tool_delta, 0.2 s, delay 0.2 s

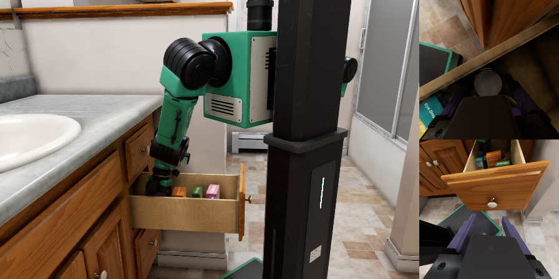R 214 525 1034, -74 67 -9, 11 25 96, 60. L -214 609 1018, -20 96 -19, -86 -8 50, 76. Camera 638, 0 30 95, 100 2 0

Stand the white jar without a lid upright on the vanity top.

R500500500 L501499500499500500488
